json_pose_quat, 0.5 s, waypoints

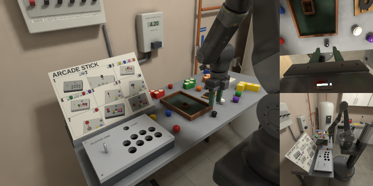R 365 -152 886, 0 0 -100, 0 -100 0, 43. Base. Camera -24 470 1305, 77 -45 -46, -54 -84 -9
{"arm": {"position": [0.365, -0.152, 0.886], "rotation": [0.002, -1.000, 0.000, 0.002], "gripper": 0.043}, "base": [0.000, 0.000, 0.000]}

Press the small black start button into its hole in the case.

{"arm": {"position": [0.361, -0.154, 0.862], "rotation": [0.000, -1.000, 0.000, 0.002]}}
